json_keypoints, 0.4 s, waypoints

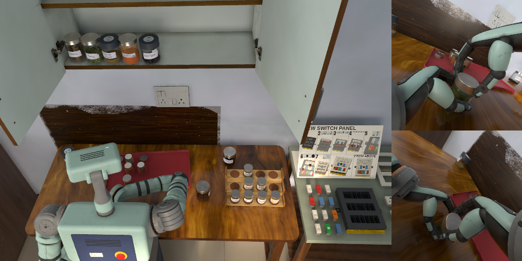R 344 85 783, -1 0 -100, 86 51 -1, 39, tips 13 11 104, 19 61 105, 3 63 105. L 347 84 748, 24 -91 -34, -97 -26 0, 40, tips 12 -8 105, 17 -60 106, 4 -61 105. Base. Camera -560 -408 2267, 68 5 -73, 4 -100 -4
{"right": {"points": [345.2, 84.9, 902.8, 318.9, 70.4, 783.0, 369.3, 100.4, 782.6], "thumb": [13.4, 10.7, 104.4], "index": [19.0, 61.2, 105.0], "middle": [3.5, 62.7, 104.8]}, "left": {"points": [318.2, 192.8, 789.3, 318.1, 76.0, 748.4, 376.1, 91.4, 748.3], "thumb": [12.1, -7.6, 104.6], "index": [17.1, -59.6, 105.5], "middle": [3.8, -60.8, 105.2]}, "base": [0.0, 0.0, 0.000]}

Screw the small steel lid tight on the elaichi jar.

{"right": {"points": [346.2, 86.2, 901.9, 324.2, 84.0, 782.0, 367.6, 88.2, 781.9], "thumb": [15.7, 39.0, 97.4], "index": [17.7, 45.5, 100.9], "middle": [3.7, 51.8, 101.3]}, "left": {"points": [317.9, 193.3, 789.5, 324.9, 78.5, 748.5, 368.9, 90.2, 748.4], "thumb": [14.7, -36.2, 99.6], "index": [16.6, -39.8, 99.5], "middle": [4.1, -51.0, 101.8]}, "base": [0.0, 0.1, 0.000]}
